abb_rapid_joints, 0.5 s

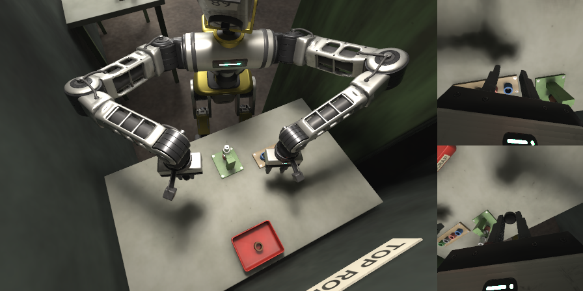R joints 109 38 -96 94 -75 95 -124, 460 -164 194, 0 0 -100, 0 -100 0, 24. L joints 118 36 -123 110 -79 65 -115, 432 143 92, 11 -1 -99, -3 -100 1, 41. Torso joints 340. Base. Camera 645 -80 793, -42 3 -91, 8 100 0
T_ROB_R: MoveAbsJ [108.8,38.3,-95.5,94.4,-75.0,94.9,-123.9], vmax, fine, tool0;
T_ROB_R: g_MoveTo 24.3;
T_ROB_L: MoveAbsJ [117.8,35.5,-123.3,110.2,-79.0,64.8,-114.6], vmax, fine, tool0;
T_ROB_L: g_MoveTo 41.4;
Set_torso [340.3];
Set_base [0.0,0.0,0.0];

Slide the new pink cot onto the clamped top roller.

T_ROB_R: MoveAbsJ [108.8,38.4,-95.5,94.4,-75.1,94.9,-124.0], vmax, fine, tool0;
T_ROB_R: g_MoveTo 0.0;
T_ROB_L: MoveAbsJ [118.6,46.6,-124.8,127.2,-81.5,68.2,-107.0], vmax, fine, tool0;
Set_base [0.1,0.0,0.0];
